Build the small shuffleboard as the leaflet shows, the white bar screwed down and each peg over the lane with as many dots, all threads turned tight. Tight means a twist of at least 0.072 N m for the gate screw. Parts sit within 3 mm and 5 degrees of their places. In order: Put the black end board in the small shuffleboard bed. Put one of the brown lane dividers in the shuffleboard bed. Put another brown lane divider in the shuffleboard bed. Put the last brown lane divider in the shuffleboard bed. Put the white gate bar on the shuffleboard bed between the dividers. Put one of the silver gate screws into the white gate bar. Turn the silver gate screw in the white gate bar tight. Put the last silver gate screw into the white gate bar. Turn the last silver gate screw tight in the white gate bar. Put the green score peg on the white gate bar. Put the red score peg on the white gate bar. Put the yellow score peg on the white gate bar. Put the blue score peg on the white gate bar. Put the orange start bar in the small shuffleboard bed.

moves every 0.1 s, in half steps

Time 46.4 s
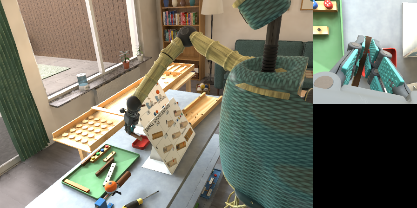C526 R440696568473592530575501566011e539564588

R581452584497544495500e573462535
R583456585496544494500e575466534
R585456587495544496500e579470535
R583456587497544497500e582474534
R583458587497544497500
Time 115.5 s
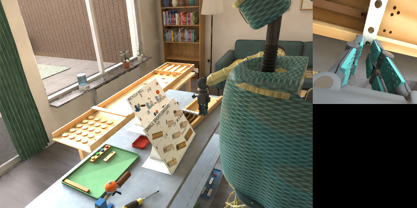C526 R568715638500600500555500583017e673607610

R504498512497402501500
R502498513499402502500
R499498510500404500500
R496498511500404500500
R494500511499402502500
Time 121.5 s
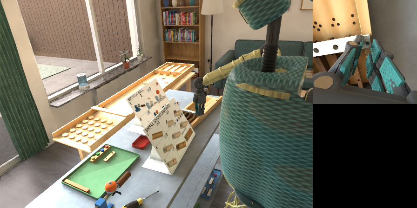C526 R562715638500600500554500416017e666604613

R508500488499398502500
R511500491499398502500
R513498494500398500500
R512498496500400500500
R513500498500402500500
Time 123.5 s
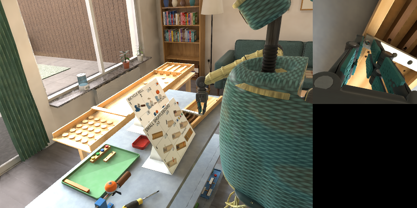C526 R566715644500600500406500535017e669605612

R485498501499398502500
R486498497499398502500
R487498496500400500500
R487498494500398500500e492498504
R489500490499396502500
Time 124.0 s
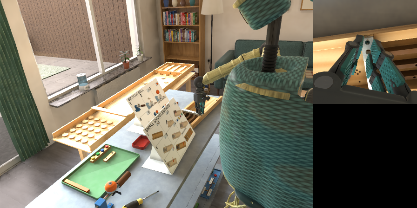C526 R562715644500600500418500443017e665603613

R493500489499408502483
R496498494502448501500
hold
hold
R500498500500514500500
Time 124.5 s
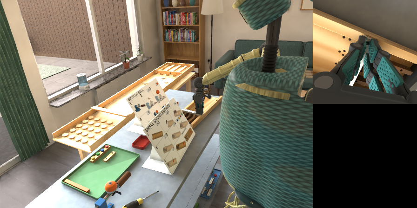C526 R562715642500600501450500414008e665602613

R503500503500554500500
R508500507500590500500
R511500506500602500500
R511500504501602498500
R512498502501600498500
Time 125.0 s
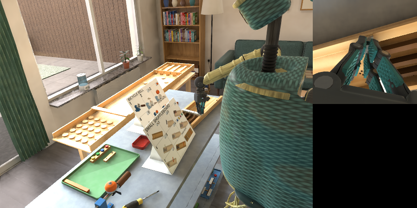C526 R564716644500600500404500473008e667603613

R513498500501602498500
R512498496501602498500
R513498494501602498500
R510498491501600498500
R508498488501600498500
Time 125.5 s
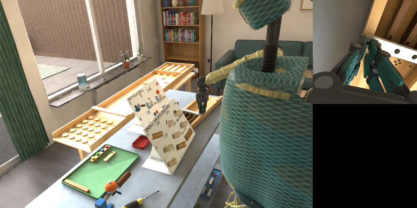C526 R568715643500600501423500564008e671605611

R506498487500600500500
R504500487500600500500
R503498484500598500500
R499498485500596500500
R497498484498596499500
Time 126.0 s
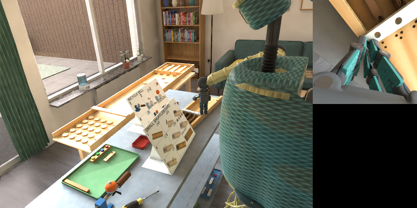C526 R569716640500600501507499600007e674607610

R494498485498596499500
R492498487500598500500
R491498489500596500500
R489498490500596500500
R488498492500596500500e492500506
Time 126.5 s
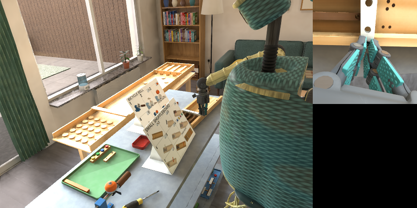C526 R567716637500600500578500562007e672606610

R487498494500596500500e490500505
R487498496500596500500e485496506
R485498499500600500500e487494506
R485498501500600500500e490496505
R486498504501600498500
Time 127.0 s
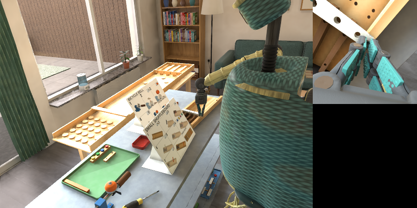C526 R563716637500600499593500464007e669605612

R487498506501600498500
R489498507503602499500
R492498510503600499500
R495498509502588501500
R496498505502550501500
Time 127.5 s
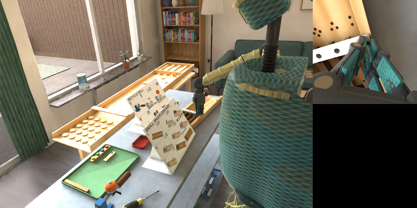C526 R561716639500600499528500404007e665604613

hold
R499498497500502500500
hold
hold
R499498497500500500510
R499498497500500500509
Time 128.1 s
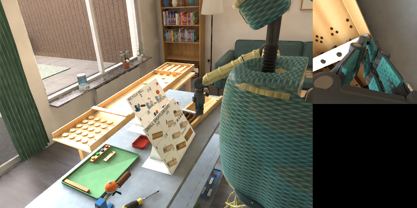C526 R561716639500600500521500402008e665603613

hold
hold
R501498498500486500500
R504498493500448500500
R506498487500414500500
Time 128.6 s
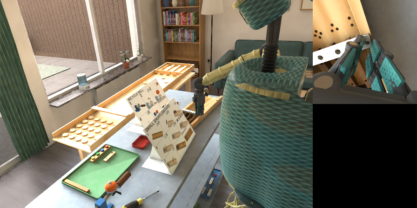C526 R561715639500600500530500405017e666604613

R506498487499402502500
R508498488499400502500
R511500491499398502500
R513500494500398500500
R512500496500400500500
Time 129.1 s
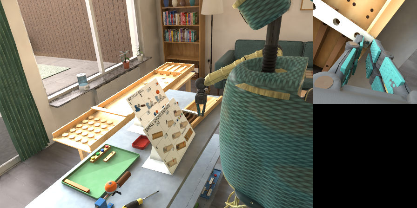C526 R564715636500600499597500478017e669605612

R511498497500402500500
R513498500500402500500
R514498503500402500500
R511500506499404502500
R508500509499404502500
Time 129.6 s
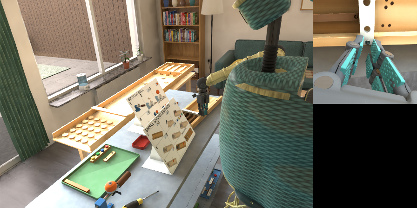C526 R568715637500600500576500565017e673607610

R508500509500404500500
R505500510500404500500
R503498511500404500500
R501498511500404500500
R498500512500402500500
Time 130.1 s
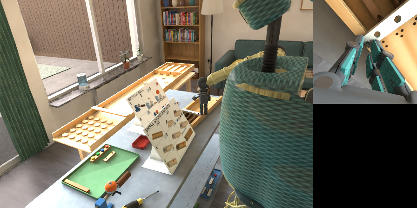C526 R569716640500600500494500600017e673607610

R496500511500402500500e492498506
R492500510500402500500e494500504
R490500509500400500500
R489500509500398500500
R487500506499398502500
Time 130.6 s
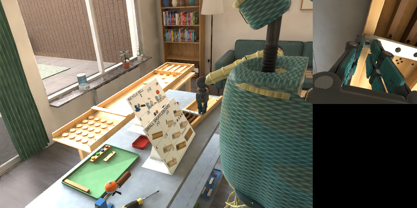C526 R567716644500600501415500553017e670606611

R489500503500400500500
R487500500500398500500
R486500497500398500500
R485500495500400500500
R487500494500398500500
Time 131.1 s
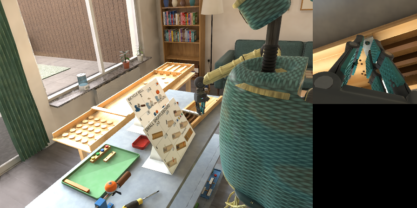C526 R564716644500600501405500469016e666603613

R489500490498396499500
R491500489498408499483
R496500494500448500500
R499500497500484500500
hold
